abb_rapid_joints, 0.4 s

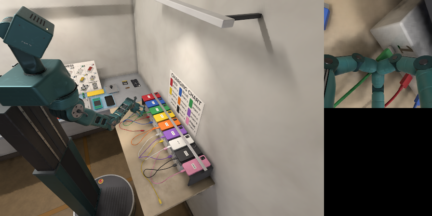R joints -67 28 62 15 -55 91, 351 514 30, 59 21 -78, 65 -70 30, 0, tips 0 -10 136, 5 3 134, -9 5 136. Torso joints 768. Base. Camera 445 -524 1016, 5 74 -67, 100 -4 3
MoveAbsJ [-66.5,28.1,61.6,15.0,-54.6,91.1], vmax, fine, tool0;
g_MoveTo 0.5;
Set_thumb [0.0,-9.6,135.9];
Set_index [5.2,3.0,134.3];
Set_middle [-8.7,5.0,136.3];
Set_torso [767.5];
Set_base [0.0,0.0,0.0];

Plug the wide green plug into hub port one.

MoveAbsJ [-65.1,30.8,56.7,16.4,-52.9,88.7], vmax, fine, tool0;
g_MoveTo 0.0;
Set_thumb [0.0,4.4,125.3];
Set_index [-10.3,-5.5,120.2];
Set_middle [9.8,-5.5,119.2];
Set_base [-0.1,0.0,0.0];
